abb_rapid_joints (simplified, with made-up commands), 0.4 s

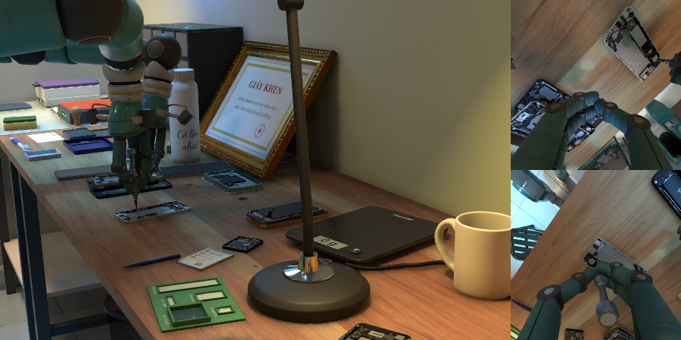R joints 118 52 -91 100 96 -75 27, 504 -83 69, 0 0 -100, 71 70 0, 4, tips 0 -10 145, 12 9 146, -12 13 146. L joints 107 35 -73 60 -77 93 -91, 562 48 56, -29 -12 -95, -70 -65 29, 0, tips 0 6 145, 12 -4 146, -12 -3 146. Torso joints 382. Base. Camera 172 -1256 391, 43 87 -25, 90 -45 -2
T_ROB_R: MoveAbsJ [117.7,51.8,-91.1,99.8,96.3,-75.3,27.5], v10, fine, tool0;
T_ROB_R: g_MoveTo 3.6;
T_ROB_R: Set_thumb [0.0,-9.6,145.0];
T_ROB_R: Set_index [11.5,9.1,146.0];
T_ROB_R: Set_middle [-11.5,13.1,145.6];
T_ROB_L: MoveAbsJ [106.7,35.0,-73.2,59.6,-77.2,92.6,-90.5], v10, fine, tool0;
T_ROB_L: g_MoveTo 0.0;
T_ROB_L: Set_thumb [0.0,5.7,145.1];
T_ROB_L: Set_index [11.5,-3.9,146.2];
T_ROB_L: Set_middle [-11.5,-3.2,146.3];
Set_torso [381.9];
Set_base [0.0,0.0,0.0];

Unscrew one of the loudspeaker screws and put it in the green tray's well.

T_ROB_R: MoveAbsJ [119.5,51.3,-93.3,99.2,97.7,-73.8,75.6], v30, fine, tool0;
T_ROB_R: g_MoveTo 0.0;
T_ROB_R: Set_thumb [0.0,10.4,135.0];
T_ROB_R: Set_index [11.5,0.1,142.0];
T_ROB_R: Set_middle [-11.5,-8.9,135.6];
T_ROB_L: Set_thumb [0.0,3.9,144.4];
T_ROB_L: Set_index [11.5,-2.4,145.4];
T_ROB_L: Set_middle [-11.5,-1.6,145.9];
Set_base [0.2,0.0,0.0];
